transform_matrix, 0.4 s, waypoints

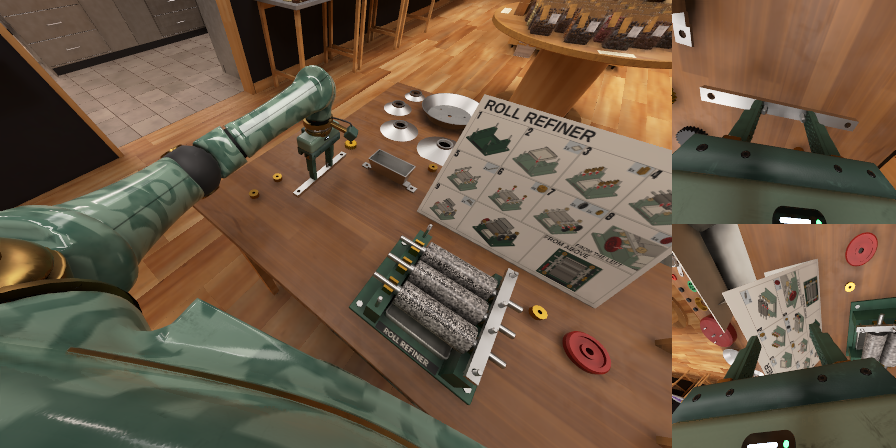R 528 -375 1148, 33 0 -94, -91 26 -32, 68. L 586 264 893, 2 1 -100, -97 24 -1, 59. Base. Camera 150 29 1320, 53 23 -82, 40 -92 0
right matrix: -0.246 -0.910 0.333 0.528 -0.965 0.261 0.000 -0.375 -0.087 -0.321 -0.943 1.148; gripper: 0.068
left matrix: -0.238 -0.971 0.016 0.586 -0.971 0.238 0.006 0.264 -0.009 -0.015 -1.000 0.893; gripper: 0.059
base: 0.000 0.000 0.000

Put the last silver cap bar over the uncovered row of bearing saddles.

right matrix: -0.246 -0.910 0.333 0.528 -0.965 0.261 0.000 -0.375 -0.087 -0.322 -0.943 1.148
left matrix: -0.257 -0.966 0.015 0.488 -0.967 0.257 -0.002 0.135 -0.002 -0.015 -1.000 0.933; gripper: 0.049
base: 0.000 0.000 0.001
